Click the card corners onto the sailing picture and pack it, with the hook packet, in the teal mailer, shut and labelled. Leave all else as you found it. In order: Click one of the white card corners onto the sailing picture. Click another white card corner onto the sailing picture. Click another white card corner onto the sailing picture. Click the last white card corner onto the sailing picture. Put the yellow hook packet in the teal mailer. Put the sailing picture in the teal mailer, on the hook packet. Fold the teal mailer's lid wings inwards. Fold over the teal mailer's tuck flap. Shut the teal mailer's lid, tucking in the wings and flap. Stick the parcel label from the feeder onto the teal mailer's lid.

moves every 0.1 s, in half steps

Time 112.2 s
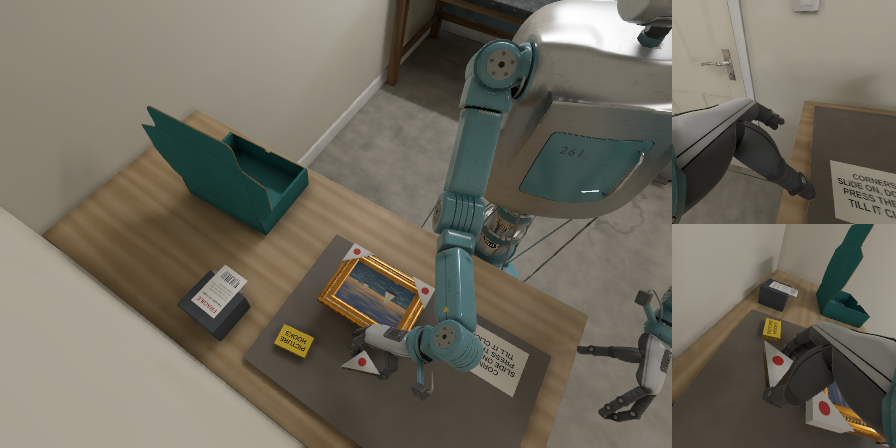C558 R516701292473592472427500569051t515512624i521579625m504576625e563664359 L626695282433574494499507600096t515513623i521396625m504394625e710680358

R500480500
hold
hold
hold
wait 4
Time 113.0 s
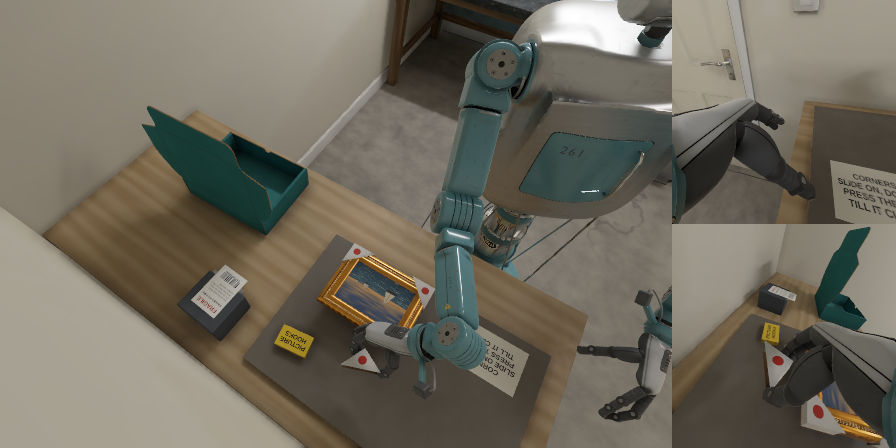C558 R516699292473592472427499569051t515512624i521579625m504576625e562664359 L626695282433574494499507600096t515513623i521396625m504394625e710680358

B498494492
B495481476
B490467458
B486457446
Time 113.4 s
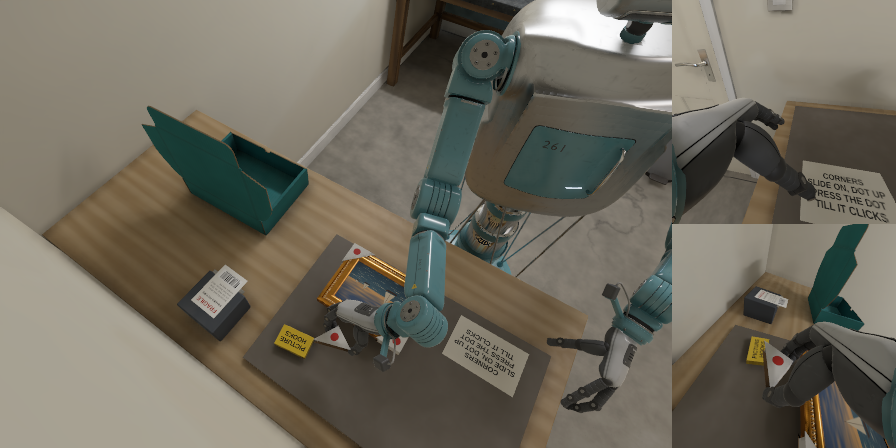C558 R496699308470592475434499575051t515512624i521579625m504576625e551664367 L605695288433574501508507599096t515513623i521396625m504394625e699680357

B485454441
B486457444
B489465455
B493478472
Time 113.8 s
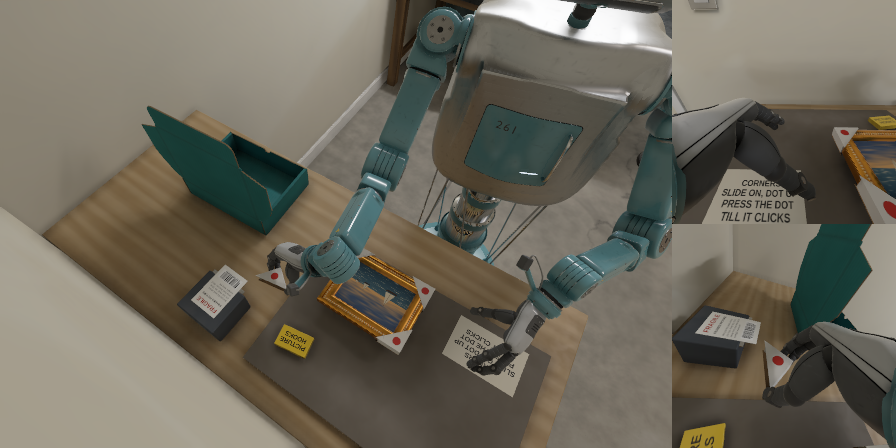C558 R466699338468592479445500583051t515512624i521579625m504576625e527664392 L571695303434575510522507597096t515513623i521396625m504394625e671680357

hold
hold
hold
hold
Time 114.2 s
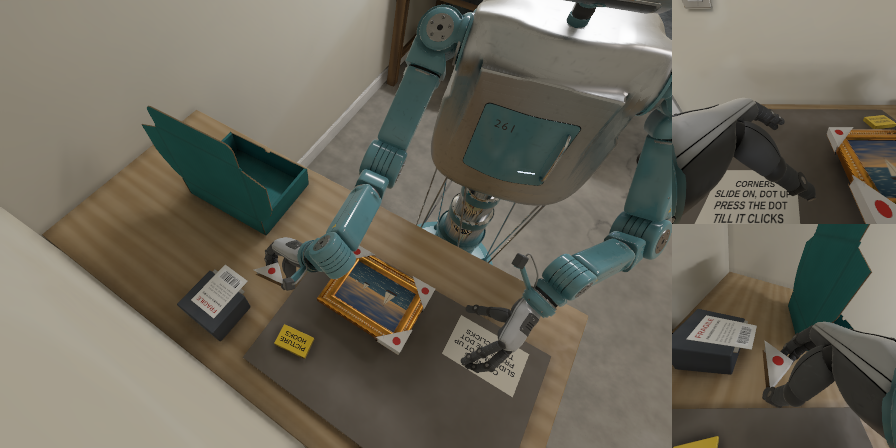C558 R464698341467592480446499584051t515512624i521579625m504576625e525664395 L569695304434574511524507597096t515513623i521396625m504394625e668680357

hold
hold
hold
hold
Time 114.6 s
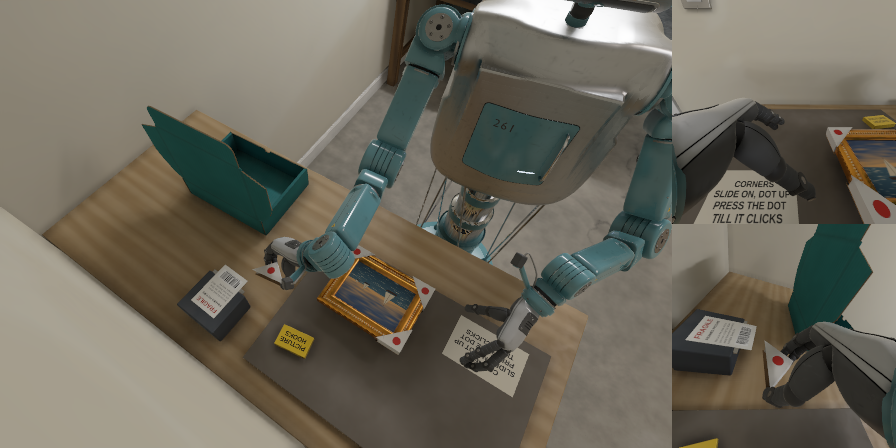C558 R464699341467592480446499584051t515512624i521579625m504576625e525664394 L568695305434574511524507597096t515513623i521396625m504394625e668680357

hold
hold
hold
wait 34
R508486513500486500500 L487500508500504500500
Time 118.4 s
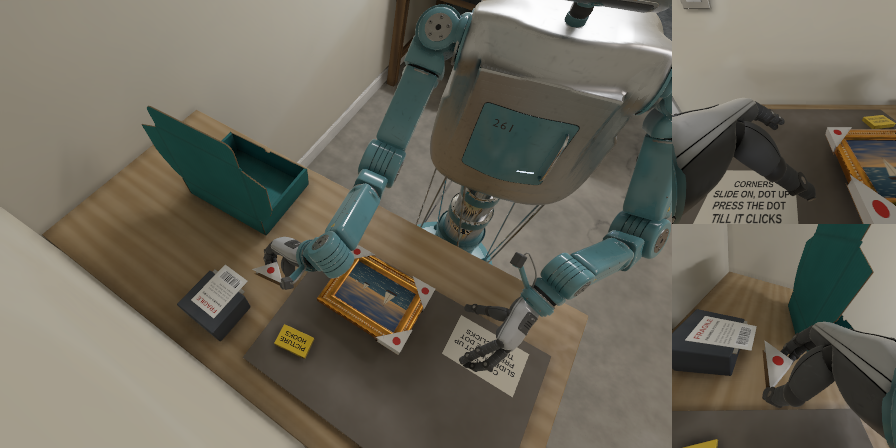C558 R464699341467592480446499584051t515512624i521579625m504576625e525664395 L568695305434574511524507597096t515513623i521396625m504394625e668680357

R520472528500470500500 L474500514500508500500
R531458543500454500500 L466498518500508500500
R538448550500444500500 L464498521500508500500
R541442554500438500500 L457498524500512500500
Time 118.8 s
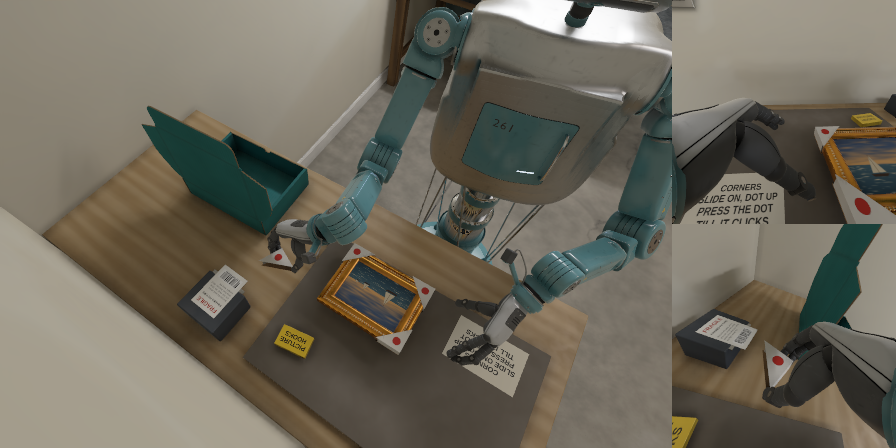C558 R470691349474592471424500565051t515512624i521579625m504576625e525676409 L562695308435574515529507595096t515513623i521396625m504394625e664680357

R541442554500438500500e498540578 L452498525500514500500
R541442554500438500500e499530569 L447498529500514500500
R540444551500440500500 L447498529500514500500
R536448546500440500500 L447498529500514500500
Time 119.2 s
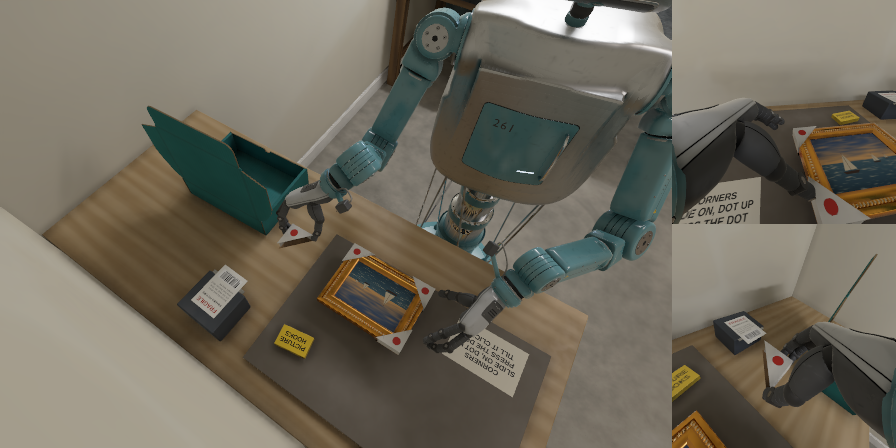C558 R479679360489592462403499526051t515512624i521579625m504576625e524683424 L551694314437574521539507592096t515513623i521396625m504394625e656678355

R531456536500438500500 L447498529500514500500
R523472513500438500500e474498542 L448500527500514500500
R514492490500438500500e467492538 L450502527500514500500
R501516462501440498500e472490527 L453506526500514500500
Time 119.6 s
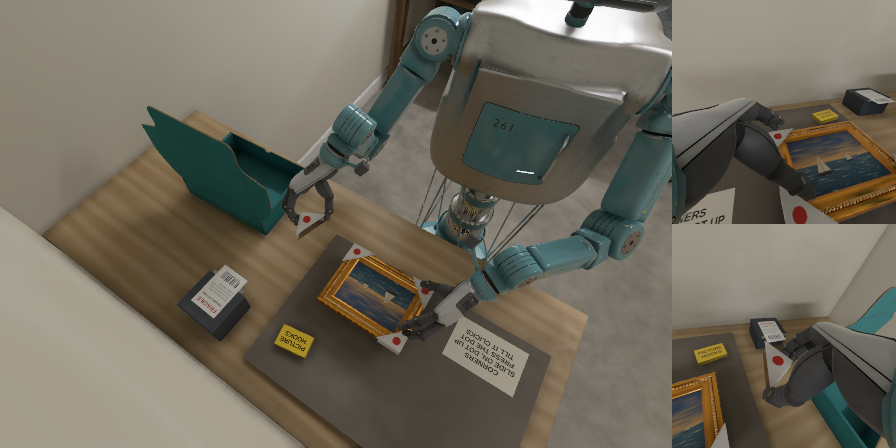C558 R484673364504592461401499487051t515512624i521579625m504576625e519683434 L542694320439574527547507588096t515513623i521396625m504394625e648676355

R491534438501440498500 L454508525500512500500
R485548419498440499500 L464512517500508500500
R483554411498438499500 L475518512500506500500
R481558410498438499500 L488524507
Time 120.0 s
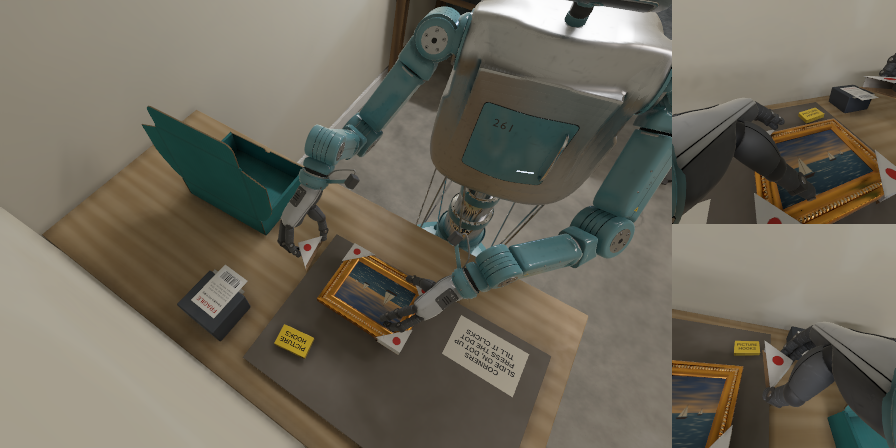C558 R483682349523592469419500441051t515512624i521579625m504576625e514680434 L533697325441575532554507584096t515513623i521396625m504394625e642674355

R481556407498440499500 L496528502
R481556410497442501500 L502526501
R482556413497442501500 L500518500
R489560427497450501500 L500516500
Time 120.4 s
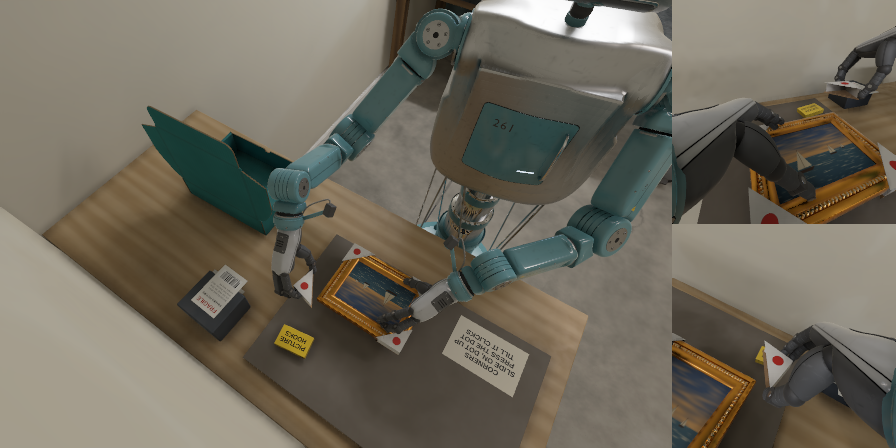C558 R480693331534592481452500413051t515512624i521579625m504576625e507671422 L532702325442575532554507584096t515513623i521396625m504394625e642675356

R494564445500460500500 L500512500
R501562474500478500500 L500510500
R507550497499492502500 L500508500
R507536507 L502508501
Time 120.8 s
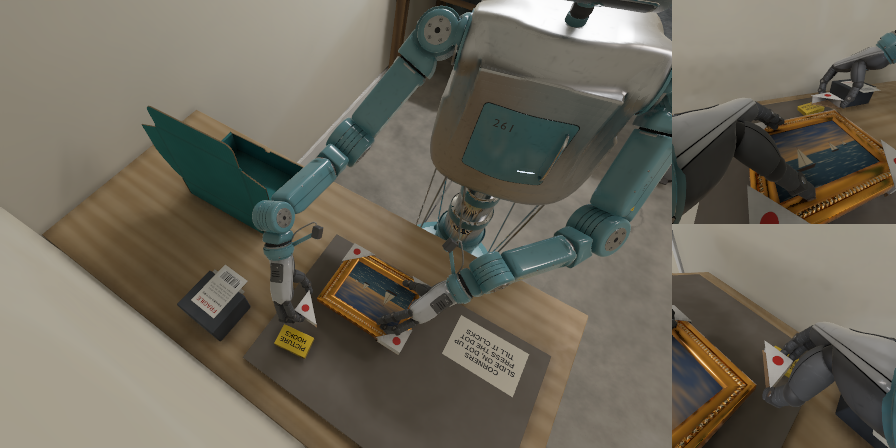C558 R480705324537592487469499405051t515512624i521579625m504576625e507666413 L532703325441574532554507584096t515513623i521396625m505394625e642675357

R503520507 L502508501m499500500
R501510503 L500508500
hold
Lt498499500
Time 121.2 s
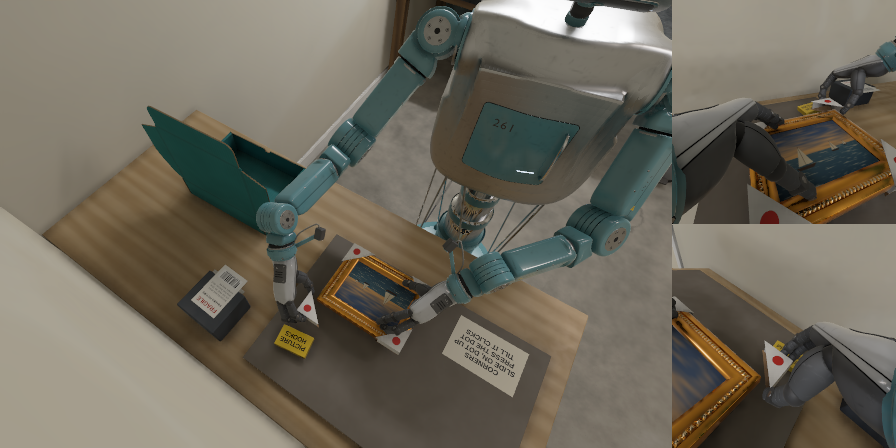C558 R480708325537592487469499405051t515512624i521579625m504576625e508667414 L532704325441574532554508584096t516513623i521396625m505394625e642675357

Lm498500501
hold
Lm497501501
hold
Lt497499500
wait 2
Lm497501500
Lm497502500
Lt498499499
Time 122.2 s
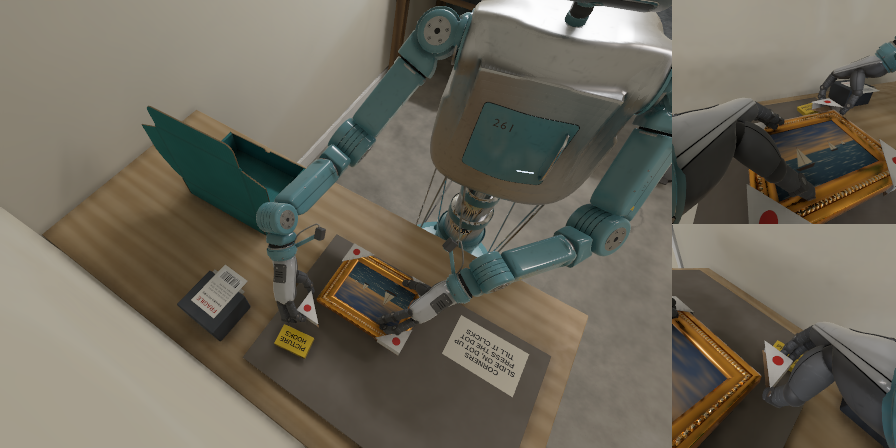C558 R480708325537592487469499405051t515512624i521579625m504576625e508667414 L532703325441574532554508584096t515512623i521396625m504393625e642675357

Lt498498499
L502510501501500498500t498497500
Lt498496501
Lt495494501
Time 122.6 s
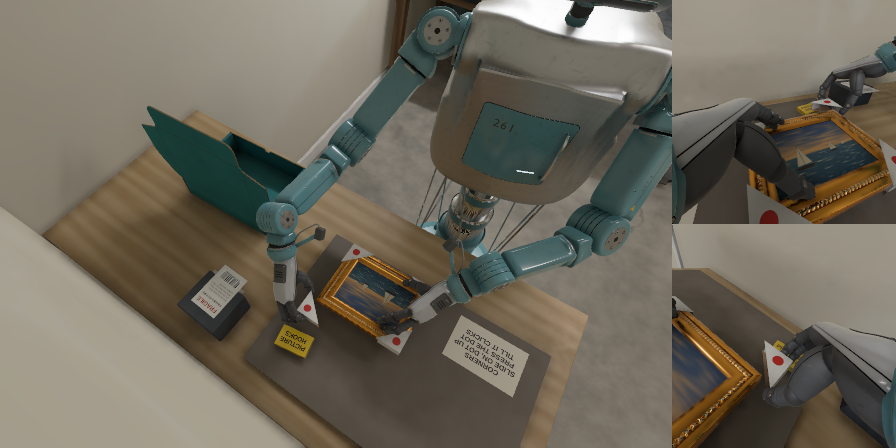C558 R480708325537592487469499405051t515512624i521579625m504576625e508667414 L532703325441574532555508583096t516512622i521396625m503392625e642675357

Lt497495501
L501510498501500498500m499503501
L501510498m499504501
hold
hold
Lm499504501
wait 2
R503498499496500495500
R503498502492502490500 L502510501m499504501
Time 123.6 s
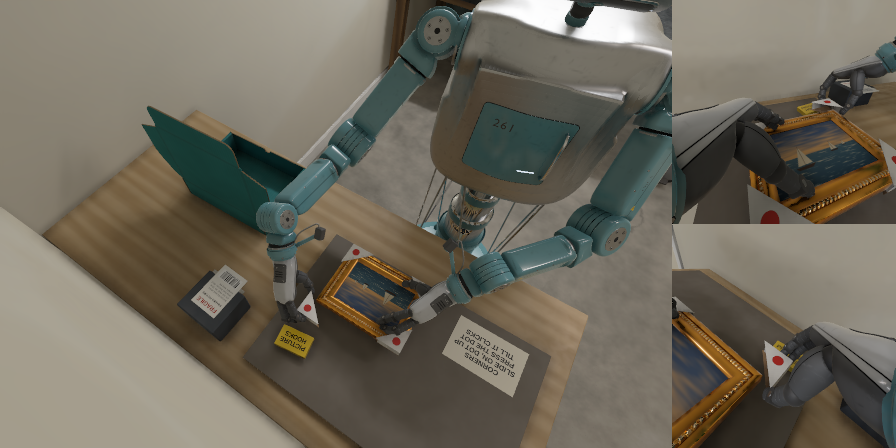C558 R480708325538591486469499405051t515512624i521579625m504576624e508668415 L532703325441574532555508583096t516510623i521396625m504393625e642675357

R504498505494502491500
R505500506 Lt496497500
R504502505
R502504504 Lm499505501
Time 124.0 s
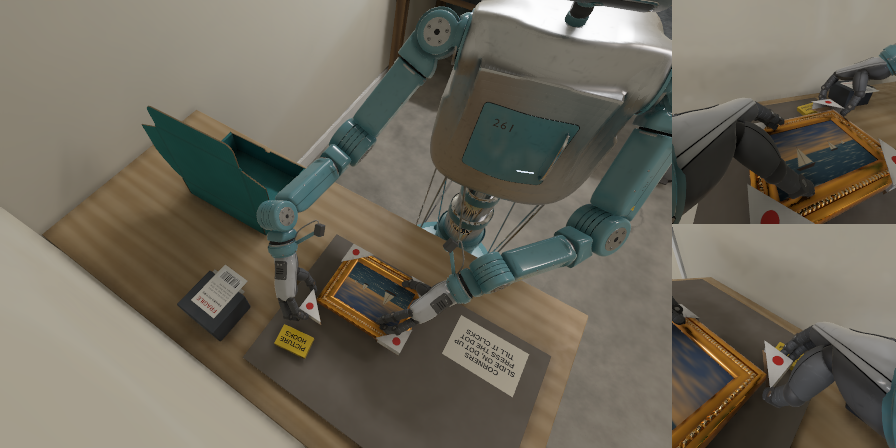C558 R482707327541590483468497405051t515512624i521579625m504576624e509669416 L532703325441574532555508583096t516509623i521396625m504393625e642675357

R502504501
R502504501
R503504502
R503504502
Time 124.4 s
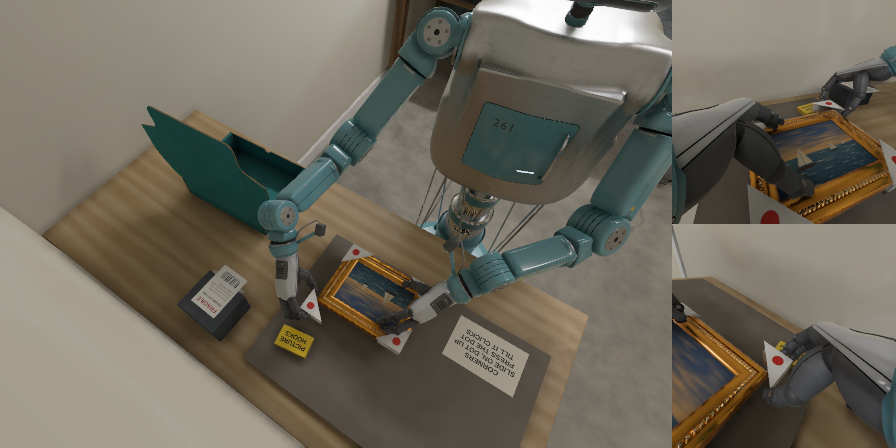C558 R482708327541590483468497405051t515512624i521579625m504576624e509670417 L532703325441574532555508583096t516509622i521396625m504393625e642675357

R504502505
R507500507
R512500511
R515500513
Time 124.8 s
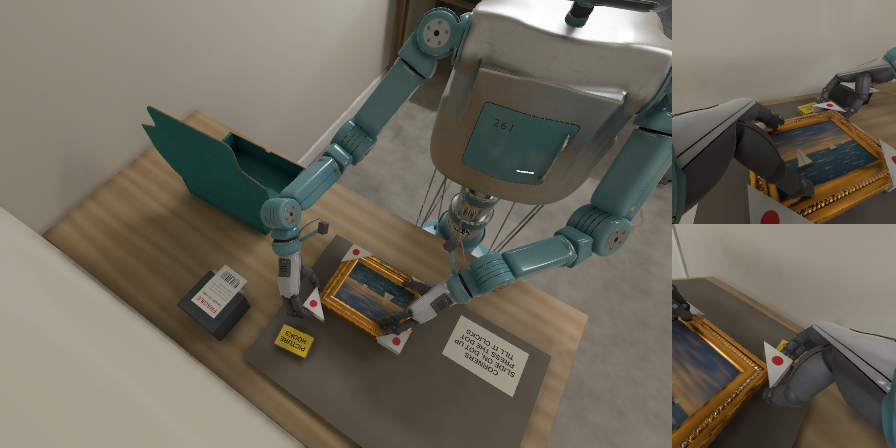C558 R484708329541590483468497405051t515512624i521579625m504576624e510672419 L532703325441574532555508583096t516509622i521396625m504393625e642675357

R514500512
R513500509 Lm500505501
R511500505
R508500503
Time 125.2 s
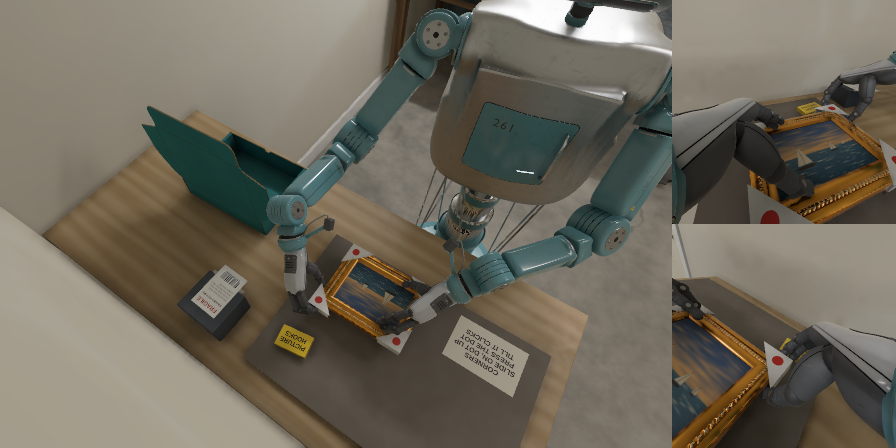C558 R487708331541590483468497405051t515512624i521579625m504576624e511674422 L532703325441574532555508583096t516509622i521396625m505394626e642675357

Lt495498500m499504500
hold
R500500500
hold
Lm498502500
Lm498502501
Lm498501501
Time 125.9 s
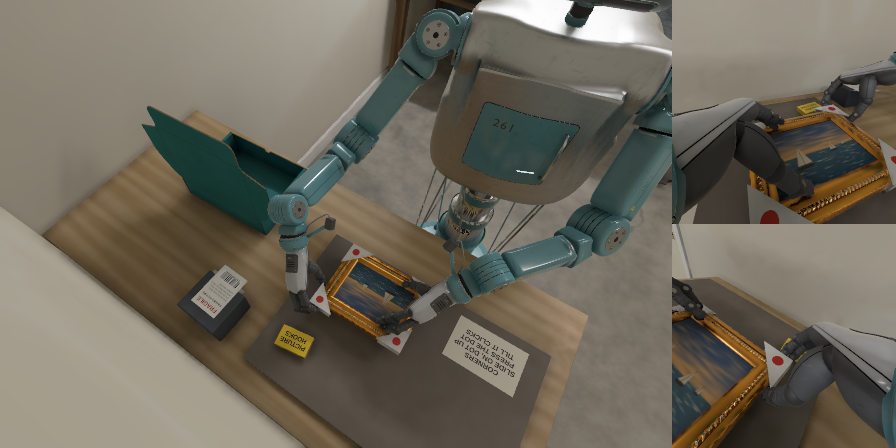C558 R487708331541590483468497405051t515512624i521579625m504576625e511674423 L532703325441574532555507583096t515509622i521396625m504395625e642675357

hold
Rt500503500
Rt500501500i500499500 Lt496498500m498501500
Rt500499500i500501500m500501500
Rt500499500 Lm498500500
Rt500498500i500502500m500503500
Rt500497500i500503500m500503500 Lm498500500
Rt500495500i500506500m500507500
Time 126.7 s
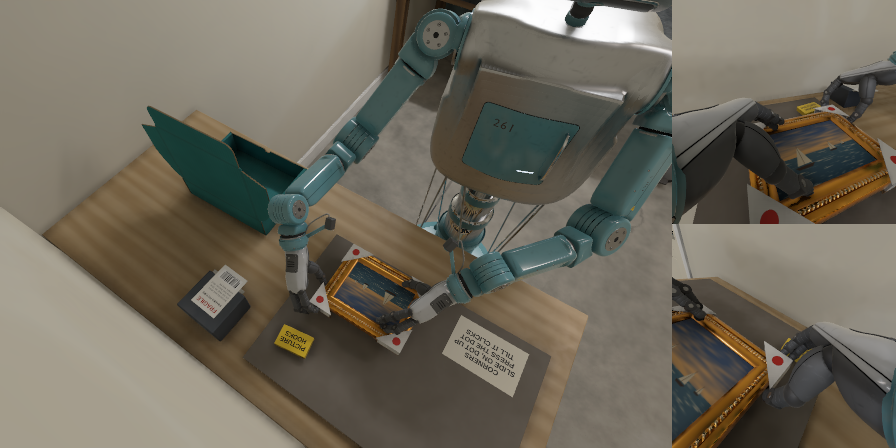C558 R487708331541590483468497405055t514510624i521582626m504579625e511674423 L532703325441574532555507583096t515508623i521396625m504395625e642675357

Rt501490500i500510500m500512500 Lm498499500
Rt501492501i500509500m500512501
Lt497499500
Rt500499500
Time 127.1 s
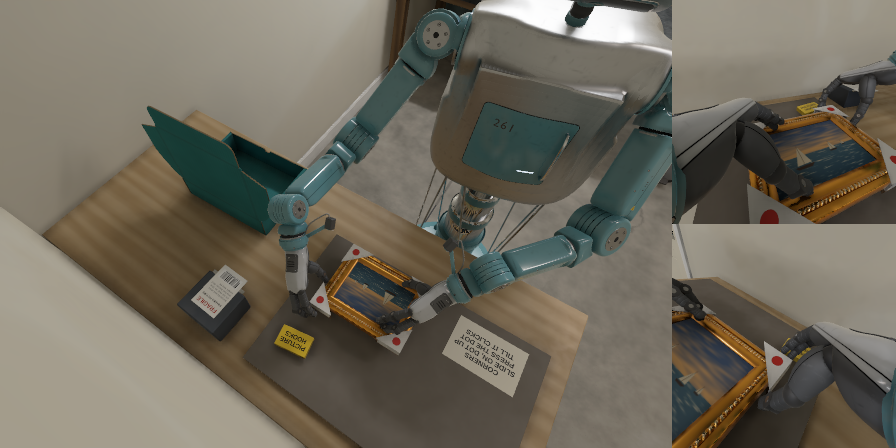C558 R487708331541590483468497405075t515501624i521591626m504591625e511674423 L532703325441574532555507583096t515508623i521396625m504395625e642675357

hold
Lm498499500
R496498502
R493498507 Lm498498500
R498498513
